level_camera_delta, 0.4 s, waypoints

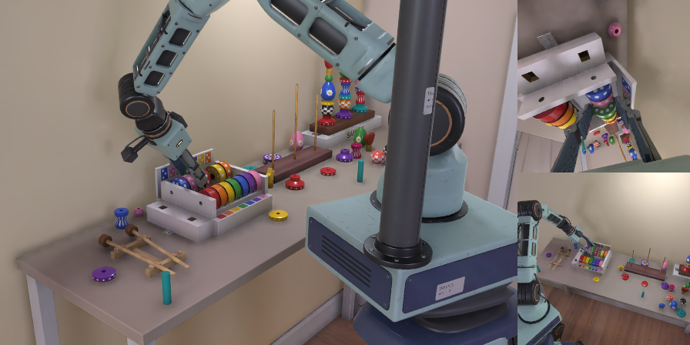R -151 492 1268, 28 77 57, -76 -19 63, 51. Base. Camera 591, 0 36 93, 100 -1 0

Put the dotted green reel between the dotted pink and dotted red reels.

R498517502499500501515 B500500500
